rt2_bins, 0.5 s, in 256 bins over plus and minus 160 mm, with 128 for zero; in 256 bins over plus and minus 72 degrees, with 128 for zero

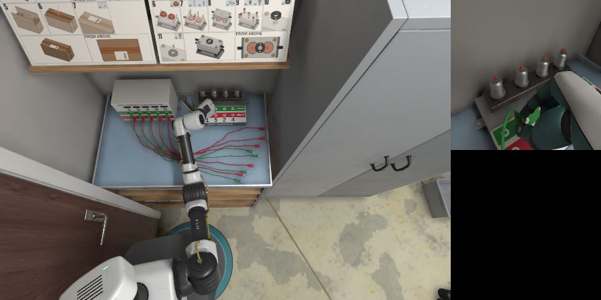R 742 -266 1015, 49 25 -84, 48 -88 1, 0, tips 15 38 124, 16 58 125, 7 45 63, -10 42 57, -22 42 51. Base. Camera 99 -282 2094, 34 -5 -94, -19 -98 -1

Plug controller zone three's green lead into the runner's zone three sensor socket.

0 141 135 111 137 121 122 255 128 128 128 128 128 128 128 128 128 128 128 128 128 128 128 128 128 128
